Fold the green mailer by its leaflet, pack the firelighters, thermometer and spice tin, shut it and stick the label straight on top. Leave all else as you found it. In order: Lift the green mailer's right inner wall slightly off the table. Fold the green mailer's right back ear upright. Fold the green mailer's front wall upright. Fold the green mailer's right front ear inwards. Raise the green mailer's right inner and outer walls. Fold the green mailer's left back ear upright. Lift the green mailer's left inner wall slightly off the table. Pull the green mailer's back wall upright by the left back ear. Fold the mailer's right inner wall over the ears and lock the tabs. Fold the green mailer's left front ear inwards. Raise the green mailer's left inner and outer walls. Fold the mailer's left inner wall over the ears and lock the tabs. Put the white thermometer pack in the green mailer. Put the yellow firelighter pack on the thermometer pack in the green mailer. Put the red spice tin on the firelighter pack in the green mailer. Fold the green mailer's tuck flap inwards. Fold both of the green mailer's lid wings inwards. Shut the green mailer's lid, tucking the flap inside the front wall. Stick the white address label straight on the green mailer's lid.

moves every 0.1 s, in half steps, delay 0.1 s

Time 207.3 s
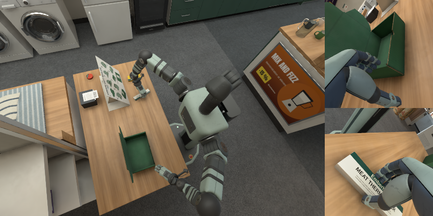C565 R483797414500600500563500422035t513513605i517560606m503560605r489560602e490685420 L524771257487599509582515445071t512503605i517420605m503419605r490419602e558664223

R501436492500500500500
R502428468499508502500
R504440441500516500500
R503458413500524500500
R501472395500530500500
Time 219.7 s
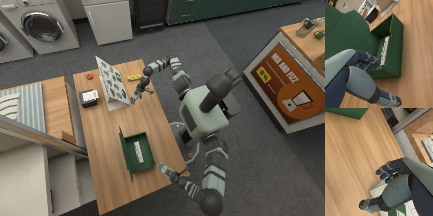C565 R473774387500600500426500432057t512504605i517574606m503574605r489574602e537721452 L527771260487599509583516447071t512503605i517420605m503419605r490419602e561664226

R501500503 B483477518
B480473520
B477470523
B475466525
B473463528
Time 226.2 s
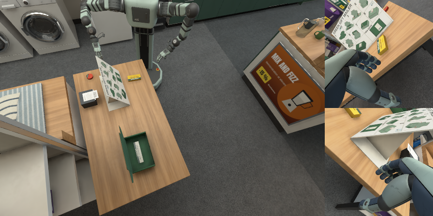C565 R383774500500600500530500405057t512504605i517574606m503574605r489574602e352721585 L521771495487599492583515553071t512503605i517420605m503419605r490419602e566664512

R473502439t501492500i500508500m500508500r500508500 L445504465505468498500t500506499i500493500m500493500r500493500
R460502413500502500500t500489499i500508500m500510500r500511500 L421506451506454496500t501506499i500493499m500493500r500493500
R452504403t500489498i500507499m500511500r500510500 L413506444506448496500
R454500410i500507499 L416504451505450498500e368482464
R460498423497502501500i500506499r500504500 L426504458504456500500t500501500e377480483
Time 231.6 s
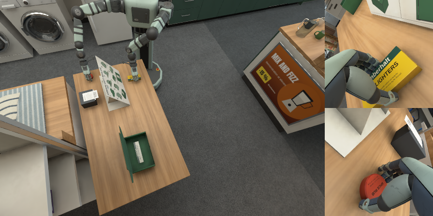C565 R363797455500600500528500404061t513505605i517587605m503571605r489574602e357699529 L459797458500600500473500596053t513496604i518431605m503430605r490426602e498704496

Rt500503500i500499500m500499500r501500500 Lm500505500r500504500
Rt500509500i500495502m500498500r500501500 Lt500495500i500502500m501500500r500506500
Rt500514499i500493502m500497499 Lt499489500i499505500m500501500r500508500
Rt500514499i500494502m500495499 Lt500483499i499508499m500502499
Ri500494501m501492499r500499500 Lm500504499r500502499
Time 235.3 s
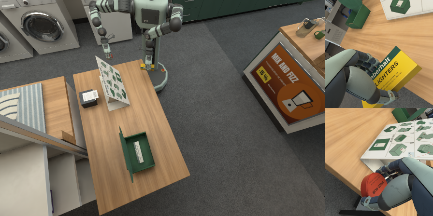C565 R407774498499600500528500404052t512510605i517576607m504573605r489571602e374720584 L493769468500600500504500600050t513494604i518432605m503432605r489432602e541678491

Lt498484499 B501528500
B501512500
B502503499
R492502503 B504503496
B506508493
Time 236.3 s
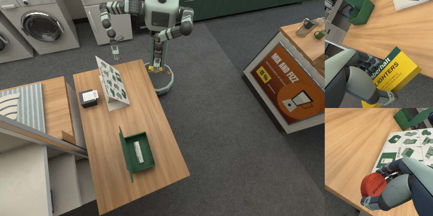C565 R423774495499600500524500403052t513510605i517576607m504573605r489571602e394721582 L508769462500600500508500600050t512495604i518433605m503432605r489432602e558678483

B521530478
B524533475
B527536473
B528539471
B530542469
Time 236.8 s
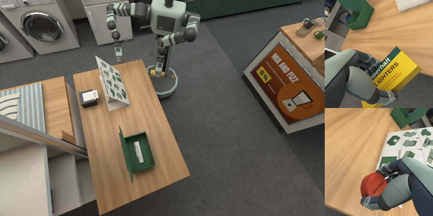C565 R432774490500600500514500401052t513510605i517576607m504573605r489571602e414721578 L513769448500600500517500599050t512495604i518432605m503432605r489432602e566678462

B532544466
B535546464
B537549462
B538551461
B539554459
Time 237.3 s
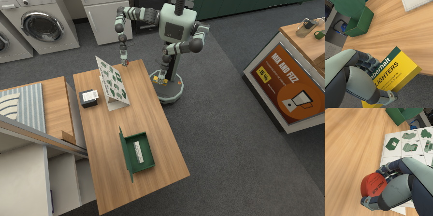C565 R444774481500600500501500400052t513510605i517576607m504573605r489571602e439721571 L519769429500600500530500595050t512495604i518433605m503432605r489432602e573678435

B540555459
L503498503 B542556457
Lt502484499r500502500 B544558455
B545560454
B545560454
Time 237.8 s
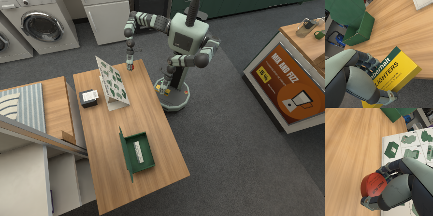C565 R457774468500600500485500401052t513510605i517576607m504573605r489571602e467721557 L523769405500600500545500589050t513495604i518432605m503432605r489432602e578678402

B546560454
Rt501511499m500489498 B546561453
B547562453
B547563452
B547562452
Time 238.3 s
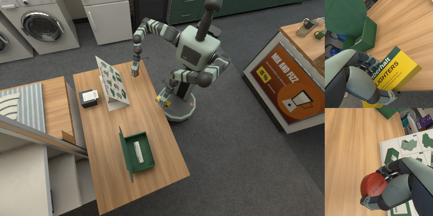C565 R468774454500600500470500404052t514510605i517576607m503573605r489571602e488721542 L523769381500600500558500582050t513495604i518432605m503432605r489432602e577678374

B546561453
B547562452
B547562452
Lt499484499 B545559454
B544559456
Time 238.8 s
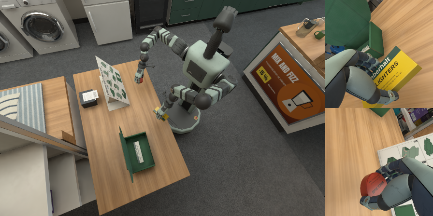C565 R478774433500600500453500412052t514510605i517576607m503573605r489571602e517721514 L518769352500600500573500569050t513495604i518432605m503432605r489432602e568678331

B543558456
Rt498511499 B542556457
B540554458
B540553459
B538551461
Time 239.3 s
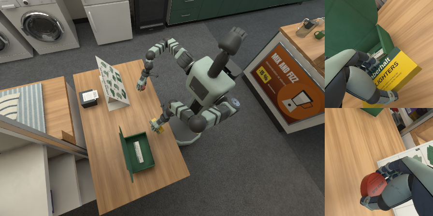C565 R482774417500600500441500420052t514510605i517576607m503573605r489571602e531721495 L511769331500600500582500558050t512495604i518432605m503432605r489432602e559678306

B537549463
B534547464
B532544466
B530542469
B529539471
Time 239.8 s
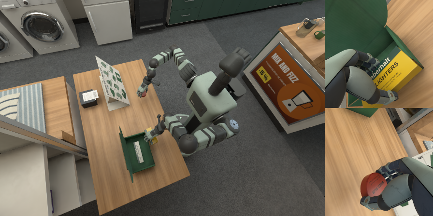C565 R485774401500600500429500429052t513510605i517576607m503573605r489571602e545721468 L500769311500600500589500545050t512495604i518432605m503432605r489432602e543678278

B526536473
B523532475
B521529478
B519526480
B516523483
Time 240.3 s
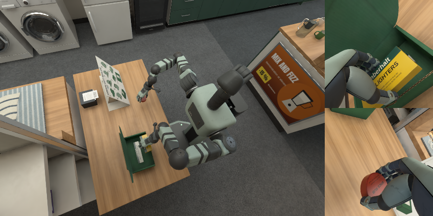C565 R485774391500600500423500436052t513510605i517576607m503573605r489571602e551721455 L492769300500600500593500537050t512495604i518432605m503432605r489432602e534678265

B513519485
B511516488
B509512491
B506509494
B503504497
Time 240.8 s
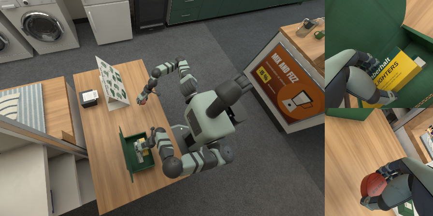C565 R485774385500600500420500440052t513510605i517576607m503573605r489571602e553721445 L488769294500600500595500533050t512495604i518432605m503432605r489432602e527678257

hold
hold
hold
hold
hold
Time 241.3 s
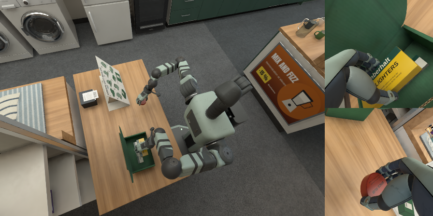C565 R485774385500600500420500440052t513510605i517576607m503573605r489571602e553721444 L487769294500600500595500532050t512495604i518432605m503432605r489432602e526678256

R496496477500502500500 L496506490
R490492460500506500500 L489514485
R484490444502508501500 L482520480500498500500
R481490434502508501500 L481524477
R480488432499508502500 L484530481
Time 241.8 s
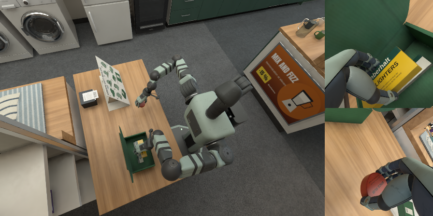C565 R482773376500600501418500443052t513510605i517576607m503573605r489571602e538709444 L484772291500600500594500533050t512495604i518432605m503432605r489432602e526681254

R481488434499510502500 L488534487
R484488433499510502500 L492538493
R483488431500508500500 L495540496
R481488430500508500500 L499542497
R482488432499508502500 L500540500
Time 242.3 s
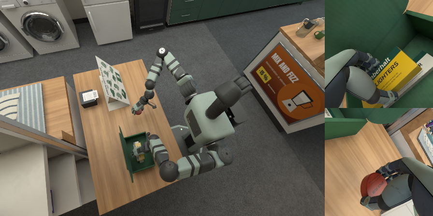C565 R477771360500600500414500450052t513510605i517576607m503573605r489571602e515687431 L481781288501600500594500533050t512495604i518432605m503432605r489432602e524687253

R488490444499508502500 L503534499
R493492458 L504522500
R498494478t498511499 L504510501
L504502501
R502498501
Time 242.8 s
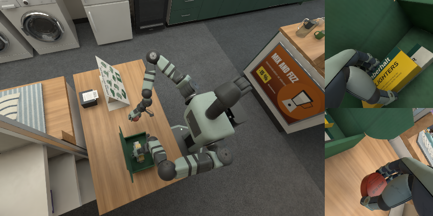C565 R474770347500600500411500454052t513510605i517576607m503573605r489571602e502677413 L481789288500600500594500533050t512495604i518432605m503432605r489432602e523693255

hold
hold
hold
L503500499
L503504499
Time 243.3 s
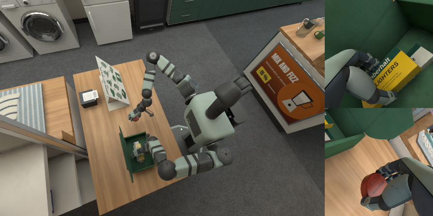C565 R474770347500600500411500454052t513510605i517576607m503573605r489571602e502678413 L481789288500600500594500533050t512495604i518432605m503432605r489432602e523693255

R503498499500502500500 L503510499
R503498499 L503510499
L503510499
L503510499
L503510499
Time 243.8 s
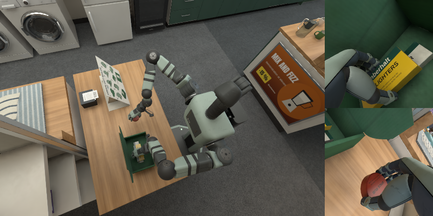C565 R474770347500600500411500455052t513510605i517576607m503573605r489571602e502677413 L481792288500600500594500533050t512495604i518432605m503432605r489432602e523695255

L503510499
L503498499
hold
L503498499
hold
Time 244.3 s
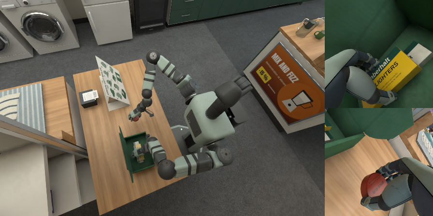C565 R474770347500600500411500455052t513510605i517576607m503573605r489571602e502677413 L481792288500600500594500533050t512495604i518433605m503432605r489432602e523695255

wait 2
Lt501492500i501504500m499502500r500501500
Lt499500500i500501500m500501500r500500501
Lt500501500i500499500m500499500r500499500
hold
Lt499500500i500499500m500499500r500499499
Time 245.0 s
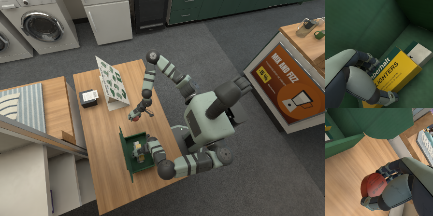C565 R474770347500600500411500455052t513510605i517576607m503573605r489571602e502677413 L481792288500600500594500533053t512497604i518431605m503431605r489431602e523695255

Lt500501500i500499500m500498500r500498500
Lt500504500i500494500m500495500r500495500
Lt500507500i500490500m500490500r500490500
Lt501505500
Lt501501500
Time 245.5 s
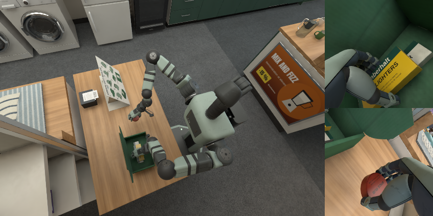C565 R474770347500600500411500455052t513510605i517576607m503573605r489571602e502677413 L481792288500600500594500533066t512502604i518423605m503423605r489423602e523695255

hold
Lt500498500
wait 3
Rt500512499
L503498499
L503494499
L503476499
L504448500
L509422499
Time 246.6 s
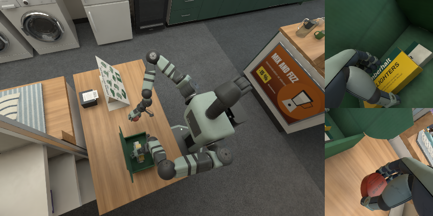C565 R474770347500600500411500455052t513510605i517576607m503573605r489571602e502677413 L481790288500600500594500533068t513501604i518421605m503420605r489420602e523693255

L516404502502500501500
R505494483 L521394496506500502500
R510486454500504500500 L525394486510500506500e539432447
R514478422500506500500 L526396474516500509500
R517474399499506502500 L527398465520500508500
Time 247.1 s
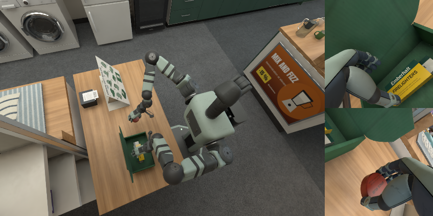C565 R475768341500600500410500456052t513510605i517576607m503573605r489571602e498673401 L485763287497600505594501533068t513501604i518421605m503420605r489420602e532672244

R518474391499506502500 L527396465520500508500
R521478394500508500500 L527398470518500509500
R519490398500508500500 L527398474518500509500e581470427
R519506398499508502500 L526396474519502507500
R520520396499508502500e504528377 L525396471519502507500
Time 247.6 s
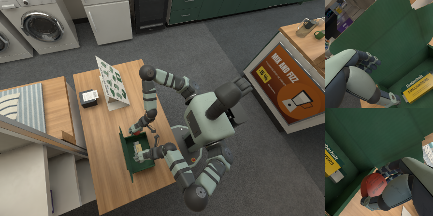C565 R480764314500600500408500462052t513510605i517576607m503573605r489571602e495666364 L491736279489597522594503533068t513501604i518421605m503420605r489420602e554661225

R519526393499508502500 L525398469518500509500
R517524408500506500500 L518406471520500510500
R516518429500504500500 L507416473522502511500
R509510456 L478440470528502511500
R504504484 L440474467533502515500
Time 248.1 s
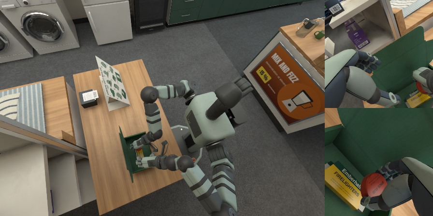C565 R484770291500600501406500467052t513510605i517576607m503573605r489571602e499673344 L495714272481591538594506533068t513501604i518421605m503420605r489420602e572661214

L412504462538502517500
R499500504 L400514460540504518500
L412514461536502519500
L435510470528500516500e481554488
L461504484517500511500
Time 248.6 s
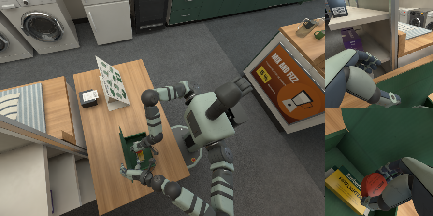C565 R484771289500600500406500467052t513510605i517576607m503573605r489571602e499674341 L472712261470568567594509533068t513501604i518421605m503420605r489420602e573680205

L484500498
hold
L502498505500500500500
hold
hold
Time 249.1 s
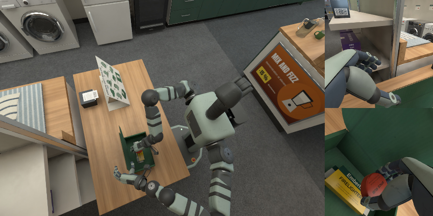C565 R484771289500600500406500467052t513510605i517576607m503573605r489571602e499674341 L469712260468564570594511533068t513501604i518421605m503420605r489420602e572682205

hold
hold
R500500506 L501498507
hold
L501500507
hold
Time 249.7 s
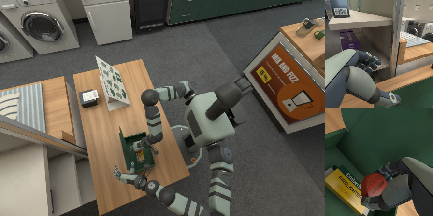C565 R484771289500600500406500467052t513510605i517576607m503573605r489571602e499674342 L469713261468564570594511533068t513501604i518421605m503420605r489420602e572682205

hold
R500514496
R500530489498500499500
R500544489 L501498503
R500550496
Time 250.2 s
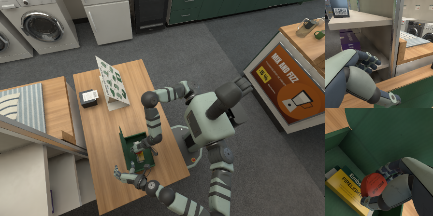C565 R484777287500600500406500467052t513510605i517576607m503573605r489571602e499679339 L469713261468564570594511533068t513501604i518421605m503420605r489420602e571682205

R500544500
R501530503
R501514503499500502500
hold
hold
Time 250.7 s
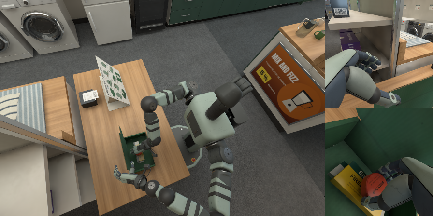C565 R484784287500600500406500467052t513510605i517576607m503573605r489571602e498684337 L469713261468564570594511533068t513501604i518421605m503420605r489420602e571682205

hold
R501502503
R501506503
R501510503
R502510501
R502510501
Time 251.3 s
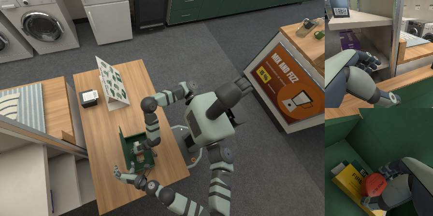C565 R484786287500600500406500467052t513510605i517576607m503573605r489571602e498685337 L469713261468564570594511533068t513501604i518421605m503420605r489420602e571682205

R501510503
R501510503
R501510503
hold
R501498503
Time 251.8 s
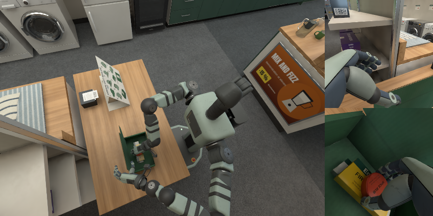C565 R484788287500600499406499467052t513510605i517576607m503573605r489571602e498687336 L469713261468564570594511533068t513501604i518421605m503420605r489420602e571682205

R501496503
hold
hold
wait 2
Rt500507500m500493500 Lt500497500i500503500m501503500r500503500
R503500503t500501500m500499500 L502498501498498499500t500493500i500507500m501506500r500507500
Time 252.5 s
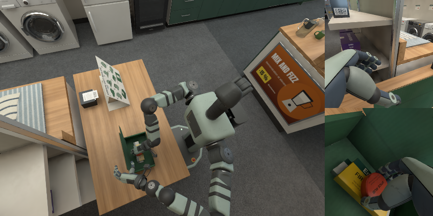C565 R484788287500600500406500467052t513510605i517576607m503573605r489571602e498687336 L469713261468564570594511533068t513501604i518421605m503420605r489420602e571682205

Rt500499500i500501500m500501500r500501500 Lt500490500i500510500m500509500r500509500
Lt500495500i500505500r500505500
Rt500499500i500502500r500502500 Lt500495500i500505500m500505500r500505500
R501498503t500499500m500501500r500502500 Lt499500500i500501500m501500500r500504500
R501494503t500496500i500503500m500504500r500505500 Lt500495500i500504500m500501500
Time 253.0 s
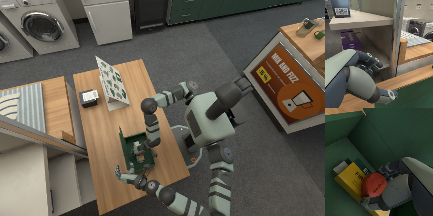C565 R484788287500600500406500467055t513508605i517577607m503575605r489572602e498687336 L469713260468564570594511534050t513492604i518430605m503430605r489429602e571681205

R501486503t500490500i500506499m500509500r500510500 Lt500499500i500501500m500501500r500501500
R501464503t500489500i500508498m500507500 Lt500499500i500501500m500501500r500501500
R504442506i500507498m500503500 Lt500494500i500504500m500503500
R506426517500494500500i500505499 Lt500499500i500501500m500501500
R507426535503486499500i500503499 Lt500497500i500501500m500501500
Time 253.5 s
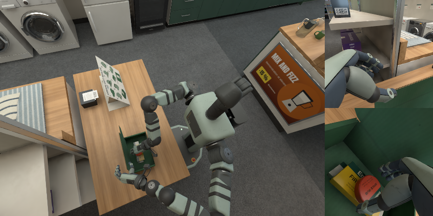C565 R484779288500600500406500466076t513496605i517587605m503583605r489583602e499678339 L469713260468564570594511534042t513487605i518434605m504432605r489432602e571681205

R505438562503472499500i500501500 Lt500502500i500498500m500501500
R503458585503458499500e474458623
R498478596503452499500i500499501e474476647 Li500499500
R497496598503452499500e480500653 L500498504
R501516595504452500500i500497501e487524650
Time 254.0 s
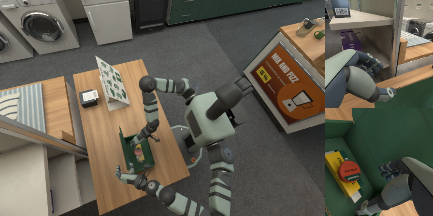C565 R484768306500600502421501438076t513496605i517587605m503583606r489583602e494668371 L469713261468564570594511534043t512488605i518433605m504433605r489432602e571681205

R502530591504454500500e497542643
R502532576503462499500i500499500
R501524556502472501500
R501514529502484501500
R501504509i501503499
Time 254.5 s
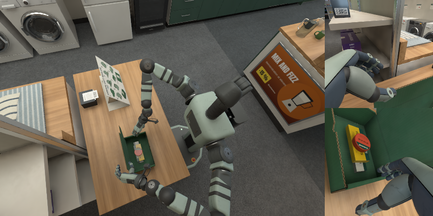C565 R484774325498600503445502416073t513496605i517581607m503583606r489583602e494676397 L469712261468564569594511534043t512489605i518433605m504433605r489432602e572681205

hold
hold
hold
hold
R502510501
